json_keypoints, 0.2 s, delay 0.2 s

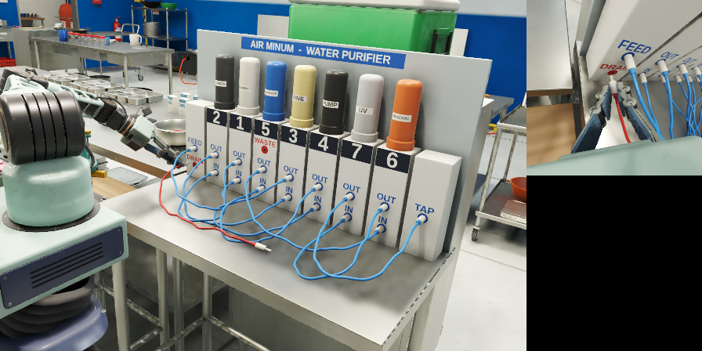R 635 350 69, 61 -49 -62, 0 -79 61, 13. Base. Camera -316 -682 563, 76 55 -36, 60 -80 5
{"arm": {"points": [561.7, 408.3, 143.5, 634.9, 362.6, 58.5, 634.7, 336.5, 78.9]}, "base": [0.0, 0.0, 0.000]}

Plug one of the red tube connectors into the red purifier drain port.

{"arm": {"points": [565.2, 402.4, 139.6, 638.4, 351.8, 58.5, 638.4, 335.9, 70.9]}}
